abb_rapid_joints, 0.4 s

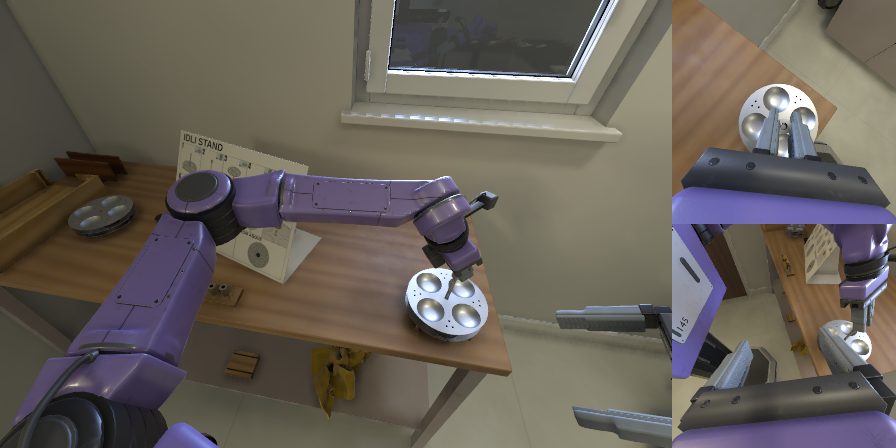R joints 139 82 59 128 129 74 -84, 364 -141 1091, -5 83 -56, 98 14 12, 94. L joints 101 28 86 96 67 73 5, 560 -19 975, 35 -36 -86, -72 -69 -1, 17. Torso joints 689. Base. Head 27 41. Camera 125 38 1413, 67 34 -66, 45 -89 0
T_ROB_R: MoveAbsJ [139.1,81.6,58.6,128.2,128.8,73.7,-83.9], vmax, fine, tool0;
T_ROB_R: g_MoveTo 94.0;
T_ROB_L: MoveAbsJ [100.7,27.9,85.6,96.4,66.6,72.9,4.8], vmax, fine, tool0;
T_ROB_L: g_MoveTo 17.4;
Set_torso [689.2];
Set_base [0.0,0.0,0.0];
Set_head [26.9,41.4];

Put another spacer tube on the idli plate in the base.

T_ROB_R: MoveAbsJ [139.1,81.7,58.6,128.2,128.7,73.8,-83.9], vmax, fine, tool0;
T_ROB_L: MoveAbsJ [93.8,29.1,82.3,98.6,60.0,64.2,11.0], vmax, fine, tool0;
T_ROB_L: g_MoveTo 16.0;
